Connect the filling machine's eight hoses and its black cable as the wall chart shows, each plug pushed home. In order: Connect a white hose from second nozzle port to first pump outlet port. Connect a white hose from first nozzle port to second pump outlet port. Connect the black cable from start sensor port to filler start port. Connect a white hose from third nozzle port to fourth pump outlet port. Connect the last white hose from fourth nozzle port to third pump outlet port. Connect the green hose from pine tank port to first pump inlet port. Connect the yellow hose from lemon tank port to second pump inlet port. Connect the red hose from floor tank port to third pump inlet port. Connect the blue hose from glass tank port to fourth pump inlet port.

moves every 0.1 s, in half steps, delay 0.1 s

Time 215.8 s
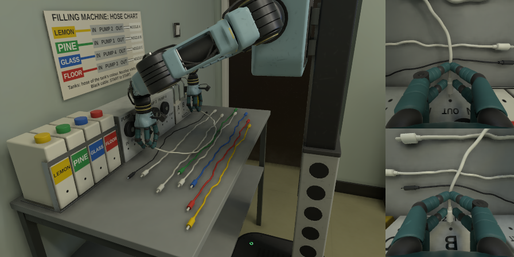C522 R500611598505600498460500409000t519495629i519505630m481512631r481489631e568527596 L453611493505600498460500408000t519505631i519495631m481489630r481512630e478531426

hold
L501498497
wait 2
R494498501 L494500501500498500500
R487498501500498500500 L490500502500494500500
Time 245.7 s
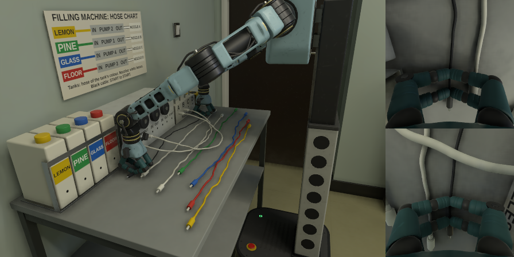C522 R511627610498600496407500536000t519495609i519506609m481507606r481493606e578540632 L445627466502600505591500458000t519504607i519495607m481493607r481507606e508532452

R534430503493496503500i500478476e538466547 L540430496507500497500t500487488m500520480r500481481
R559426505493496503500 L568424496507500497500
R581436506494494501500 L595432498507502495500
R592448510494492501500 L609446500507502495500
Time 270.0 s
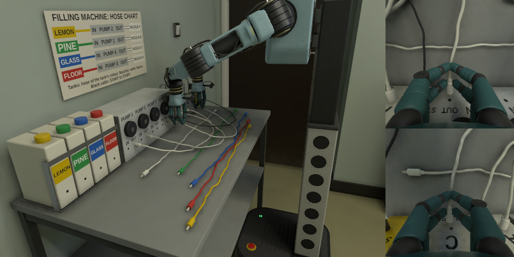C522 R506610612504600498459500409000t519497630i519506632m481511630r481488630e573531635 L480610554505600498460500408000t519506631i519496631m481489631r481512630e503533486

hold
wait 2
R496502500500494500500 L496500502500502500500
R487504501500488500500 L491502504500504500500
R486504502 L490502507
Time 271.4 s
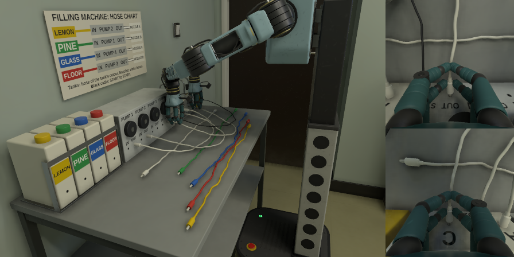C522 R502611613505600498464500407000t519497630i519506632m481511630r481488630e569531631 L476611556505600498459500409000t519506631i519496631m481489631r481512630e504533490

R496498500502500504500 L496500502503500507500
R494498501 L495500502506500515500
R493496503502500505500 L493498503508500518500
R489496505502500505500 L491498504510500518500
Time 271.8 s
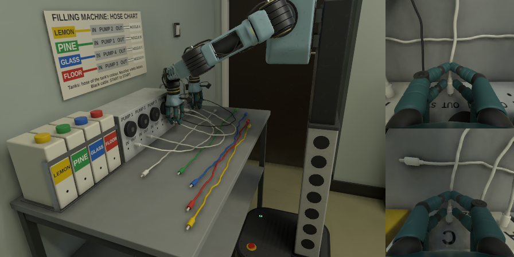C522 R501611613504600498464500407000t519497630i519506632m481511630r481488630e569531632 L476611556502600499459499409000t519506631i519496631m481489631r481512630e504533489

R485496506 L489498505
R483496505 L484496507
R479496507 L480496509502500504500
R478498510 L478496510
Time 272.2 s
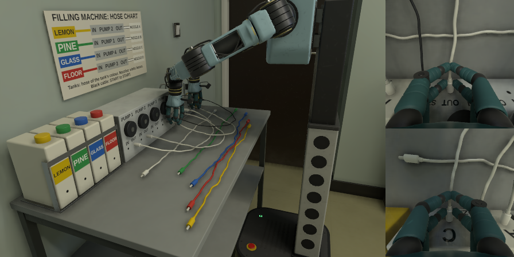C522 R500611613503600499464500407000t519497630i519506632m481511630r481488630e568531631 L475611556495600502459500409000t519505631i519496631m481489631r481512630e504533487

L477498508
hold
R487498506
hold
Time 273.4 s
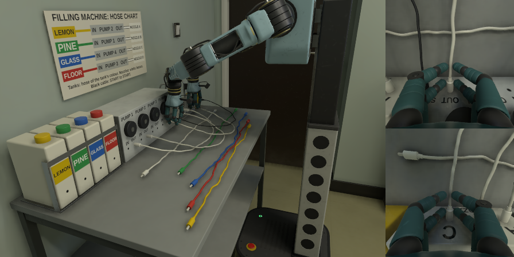C522 R499611614502600499464500407018t518482631i519516631m481517631r481483631e569531632 L474611557494600503459500409017t519517631i519484631m481483631r481517631e503533486

R505494498t500499500i500503500m500502500r500498500 L505494498t500502500i500497500m500498500r500502500e496492500
R516476493 L515476494t500499500
R529454487m500499500r500501500 L524454485t500498500i500501500m500501500r500499500
R549438483500512500500t500501500 L540438463501492497500
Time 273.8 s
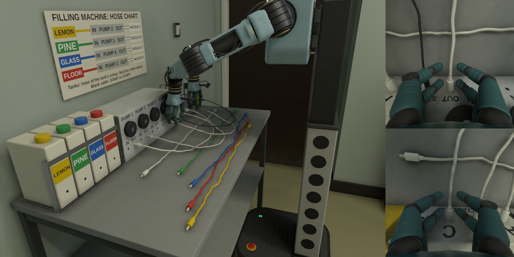C522 R501608613501600499464500407022t519481631i519519631m481519631r481481631e571530634 L476608556493600503459500409023t518519631i519481631m481481631r481519631e502531484

R568434481499526498500e547472547 L549432437501484497500
R571448488499542498500 L532446405499468494500
R565468498498554496500 L509468380499454492500
R553484507497560497500 L488486368499442487500
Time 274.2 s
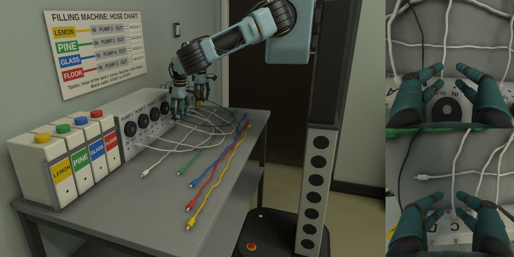C522 R512598611501600499445500416021t519482631i519519631m481519631r481482631e580526642 L481598542495600503474501404021t518519631i519481631m481481631r481519631e501528468

R546492510497564497500 L477494364499438487500
R541498513497564497500 L473498363500438489500
R537500514498564496500 L471500364498438490500
R534502518498564496500 L467502366499438492500e533474416
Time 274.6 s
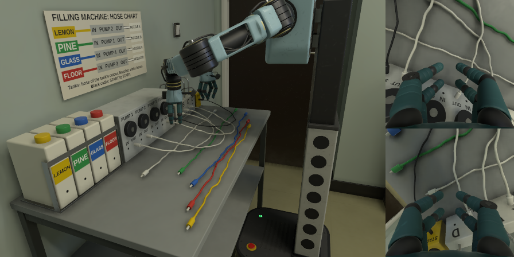C522 R519598613502600497418499443021t519482631i519519631m481519631r481482631e587526645 L477598519500600502510502401021t518519631i519481631m481481631r481519631e506525449

R531504521499564498500 L462504368499438494500e533474426
R528508523497562499500 L456508371499440494500e533474435
R524510524498562501500 L454510371500440496500e532478444
R523510527500562500500 L450510371500440496500e530480454
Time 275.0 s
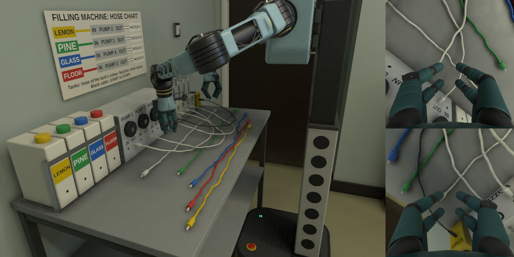C522 R523599616501600495404500473021t519482631i519519631m481519631r481482631e591526647 L471599500503600503541501409021t518519631i519481631m481481631r481519631e511521439

R521512528500564500500 L448512372499438498500e527482462
R519512529500564500500 L444514372499438498500
R518514531499564498500 L443514374498438501500
R516514530500560500500 L443514381498442501500
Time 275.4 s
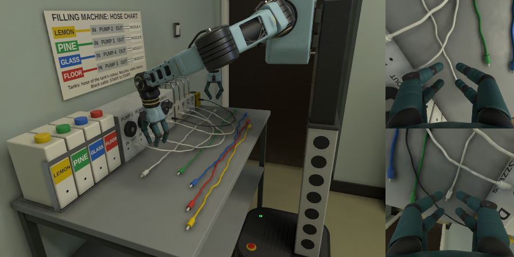C522 R527601622499600495401500515021t519482631i519519631m481519631r481482631e598526649 L460602475504600505574500433021t518519631i519481631m481481631r481519631e516518431

R516516530500556500500 L447514390498448501500
R513512525500544500500e515496504 L459512411500458500500
R511508519500532500500e508494503 L469508435498468501500
R507504512500518500500 L484504463499482503500
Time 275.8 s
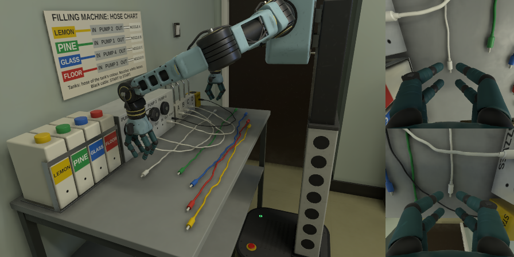C522 R529603626498600495410500543021t519482631i519519631m481519631r481482631e600526649 L452604458503600505590500456021t518519631i519481631m481481631r481519631e517518431

R504502505 L493500484
hold
L502498499
L503498501500500500500
hold
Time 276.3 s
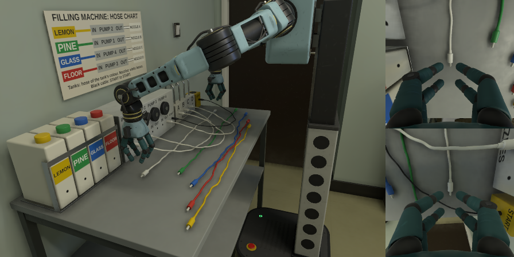C522 R529604627498600495411500546021t519482631i519519631m481519631r481482631e601526649 L451604456502600505591500459021t518519631i519481631m481481631r481519631e517518431

R501502497 L503502503
R495516489 L509514516
R488532477 L515530528500498500500
R480546465 L520544541
R477554458499500503500 L523552547
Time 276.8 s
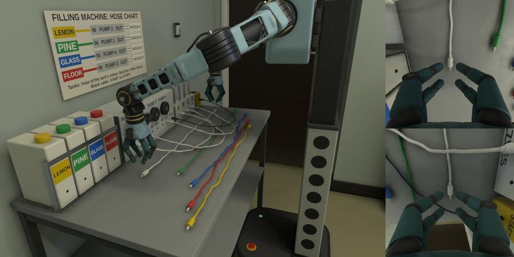C522 R527608624498600495411501546021t519482631i519519631m481519631r481482631e597529647 L452608460502600505592500460021t518519631i519481631m481481631r481519631e516520432

R479558461 L521558543
R484560470 L517558534500498500500
R492552482 L513550520
R496540491 L507538510
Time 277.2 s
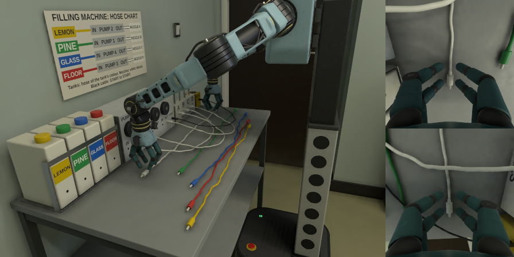C522 R523619618498600495411500546021t519482631i519519631m481519631r481482631e592535643 L455619466503600505592500461021t518519631i519481631m481481631r481519631e515525436

R501522497 L505522502
hold
R503502501
hold
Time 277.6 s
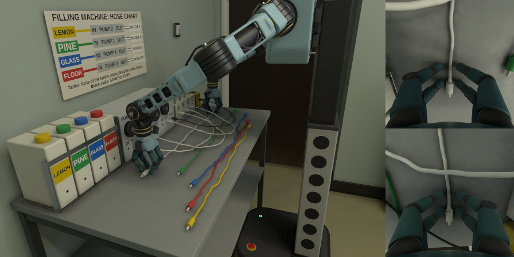C522 R523621618497600495411500546021t519482631i519519631m481519631r481482631e592536642 L455621467502600505592500461021t518519631i519481631m481481631r481518631e514527437

hold
Rt500505500i500495500m500495500r500505500 L500502500t500495500i500504500m500505500r500495500
hold
R503502503t500505500m500494500 Lt500495500i500504500
Rt500505500i500495500m500494500r500505500 Lt500495500i500504500m500505500r500495500
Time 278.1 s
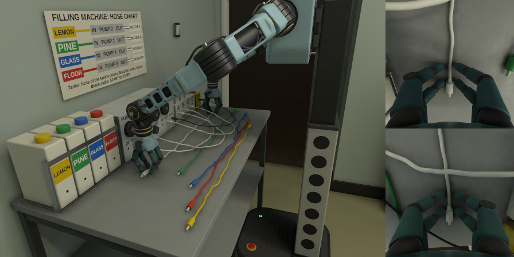C522 R523621618497600495411500546014t519486631i519515631m481516631r481485631e592536642 L455621467502600505592500461014t518514631i519484631m481484631r481516631e514527437

Rt500505500i500495500m500494500r500505500 Lt500495500i500504500m500505500r500495500
Rt500505500m500499500r500501500 Lt500495500i500504500m500505500r500495500
Rt500505500i500495500 Lt500495500i500504500m500500499r500499500
Rt500505500i500495500r500500499 Lt500495500i500504500m500500499r500500499
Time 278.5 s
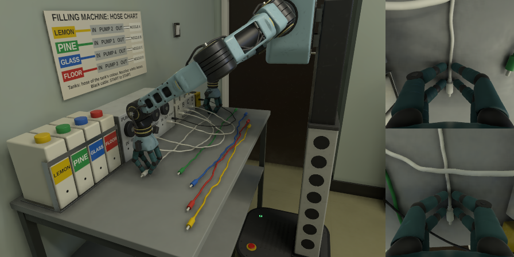C522 R523621618497600495411499546003t519491631i519511631m481514632r481486632e592536642 L455621467502600505592500461005t518509631i519488631m481486632r481514632e514527437

Rt500505500 Lt500495500i500504501
Rt500506500i500495500 Lt500494500i500504500
Rt500507499i500493499 Lt500493499i500506499m500499500
Rt500505499 Li500507499r500501500
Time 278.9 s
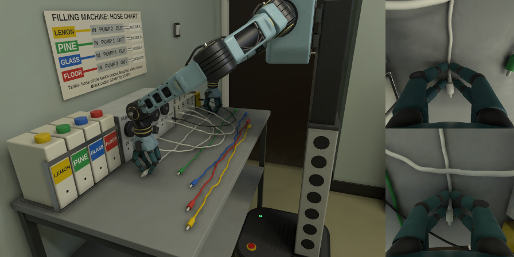C522 R523621618497600495411499546000t519494633i519510632m481514631r481485631e592536642 L455621467502600505592500461000t518506632i519490632m481486631r481515631e514527437

Rt500506497i500494497m500497499r500502499 Lt500496498i500504498r500500501
Rt500519489i500474485m500476488r500523489 Lt500483490i500524487m500521491r500480491
Rt500530480i500459469m500461474r500538475 Lt500471481i500539471m500537477r500463477
Rt500536472i500453456m500454462r500544464 Lt500465472i500547457m500544464r500456464
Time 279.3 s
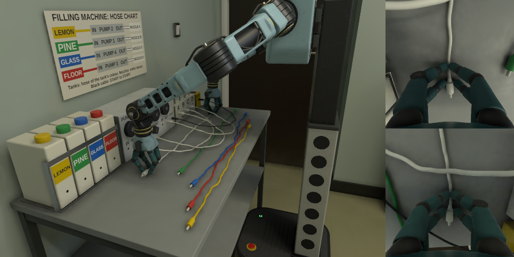C522 R523621618497600495411499546000t519495632i519509632m481513631r481487630e592536642 L455621467502600505592500461000t518504632i519490632m481488630r481513630e514527437

L502500499t500467473i500546458m500542465r500457465
Rt500533474m500456463 Lt500467474i500544459
Ri500455457
Li500544460
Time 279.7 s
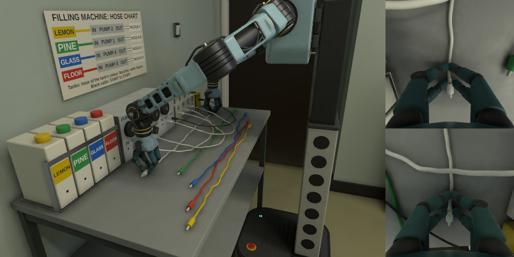C522 R523621618497600495411499546000t519497631i519507632m481511630r481488630e592536642 L455621467502600505592500461000t518503631i519492631m481489630r481512630e514527437

hold
R502496499 L504494498
R505474498500498500500 L509472496
R513448494500496500500 L523448492
R528430490500490500500 L556430484500502500500
R543430483500482500500 L591430473
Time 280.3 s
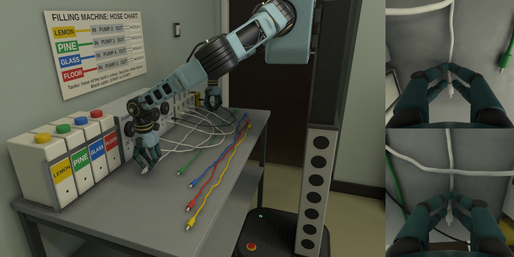C522 R524616617497600495410499545000t519497631i519507632m481511630r481488630e593534644 L457616466502600505592500461000t518503631i519492631m481489630r481512630e516524434

R554442478500476500500 L620440465
R557454475500472500500e531470521 L632452462499502498500
R557466475499472498500 L637464459
R557472475499470498500 L639470459501502497500
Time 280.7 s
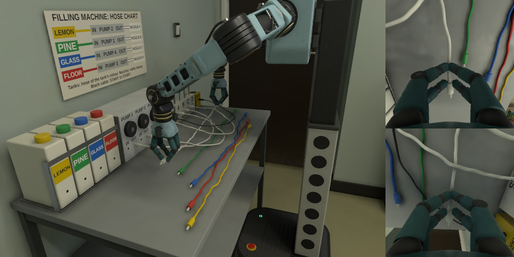C522 R534606613497600495405499530000t519497631i519507632m481511630r481488630e601528649 L479606459501600504591501459000t518503631i519492631m481489630r481512630e530509418

R558476477499470498500 L642474460501502497500
R561478475499468498500 L643476461501504497500e582418468
R561478475499464498500 L643476463501508497500
R558476477500460500500 L630474473501514497500
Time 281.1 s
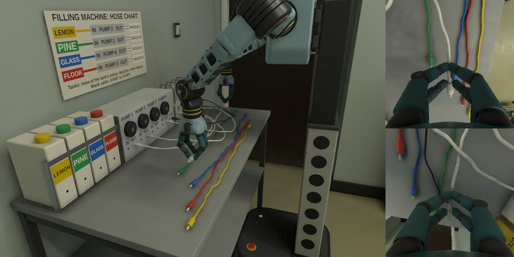C522 R544602609499600495401499511000t519497631i519507632m481511630r481488630e607525651 L503602452501600505590501457000t518503631i519492631m481489630r481512630e544494413

R539474485500456500500 L589472498501526497500
R517476495499456498500 L531472526499536498500
R489480505499464498500 L463476549499540498500
R469486514499474498500 L413484565499540498500
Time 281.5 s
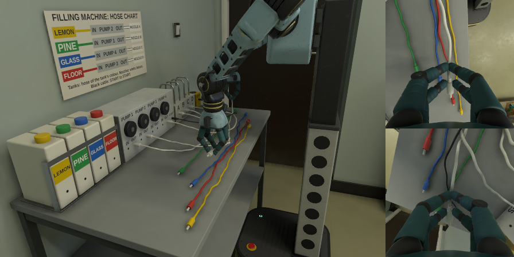C522 R548598607500600495401499486000t519497631i519507632m481511630r481488630e609522651 L512597455502600504581500442000t518503631i519493631m481489630r481512630e548489412

R458492519500482500500 L385490572499538498500
R452494521500484500500 L381492578500538500500
R452496521500482500500 L387492585500540500500
R452496521500480500500 L395494594501544502500
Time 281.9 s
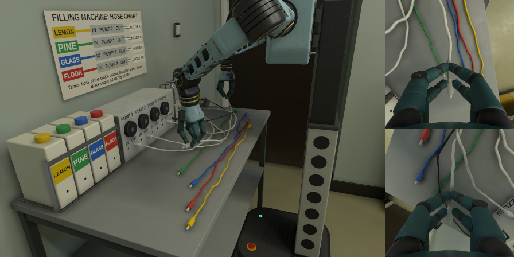C522 R540597611501600495403500475000t519497631i519507632m481511630r481488630e604523651 L491596468505600503566499425000t518503631i519493631m481489630r481512630e534503416

R451498524501476502500 L409498606501548502500
R450502524501470502500 L424502614501552502500e415574575
R453506523501466502500 L448506621501554502500
R457506521501462502500 L471508624501556502500
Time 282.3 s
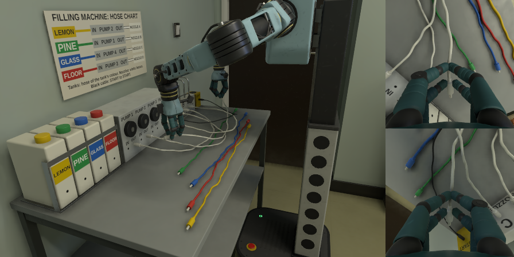C522 R531597614502600495409500459000t519497631i519507632m481511630r481488630e598524649 L477596486506600502541500409000t518503631i519493631m481489630r481512630e519517428

R463508521501460502500 L493510623501556502500
R469510518501456502500e467498490 L502512619502556504500
R474512516500454500500 L511514615502556504500
R476514515500450500500 L515516609501556502500
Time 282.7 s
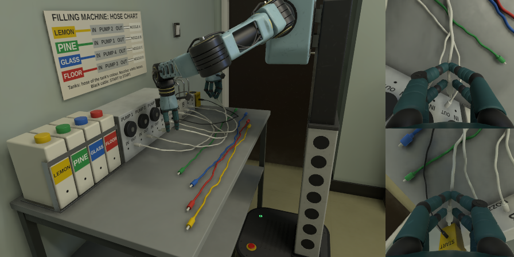C522 R525599618503600496422500438000t519497631i519508632m481511630r481488630e592525648 L476598507506600501508500400000t518503631i519493631m481489630r481512630e510525442

R480516513501448502500 L517520604501556502500
R476522515501448502500 L513524599501554502500
R464534522501450502500 L497538593501552502500
R451546528502454499500 L475546583501546502500
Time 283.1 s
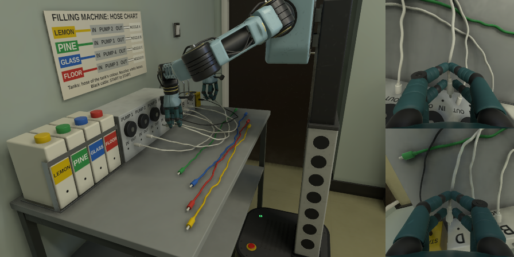C522 R520603621504600496445499417000t519497631i519508632m481511630r481488630e588526646 L478603525506600498475500403000t518503631i519493631m481489630r481512630e505530457

R447546528503466501500 L462548563501534502500
R453538523501478502500 L460540539501520502500
R473522514501490502500 L475524518501510502500
R489508505
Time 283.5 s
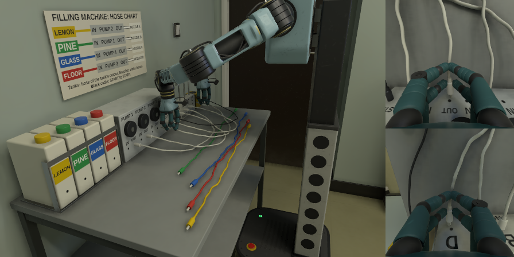C522 R512610625505600497459500409000t519498631i519508632m481511630r481488630e580529641 L471610534506600497460500408000t519503631i519493631m481489630r481512630e504533470

hold
hold
R502500499
hold
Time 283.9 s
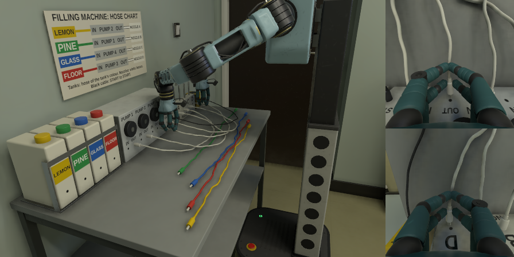C522 R512610625504600498459500409000t519498631i519508632m481511630r481488630e580529640 L471610534505600498459500409000t519503631i519493631m481489630r481512630e504534470

hold
hold
hold
R496502502500496500500 L496500500500506500500
R490504502500494500500 L489502500500510500500
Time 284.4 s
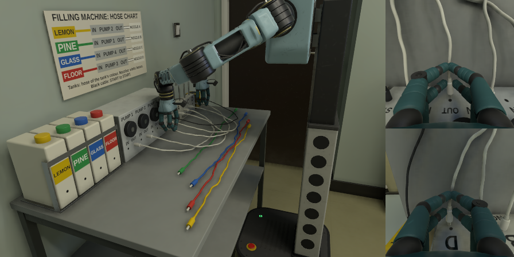C522 R511611625504600498459500409000t519498631i519508632m481511630r481488630e580529640 L471611534505600498459500409000t519502631i519493631m481489630r481512630e504534470

R486502504500494500500 L487504501500510500500
R488500503 L490502502
R490498502 L493500503
R493498503 L493498503
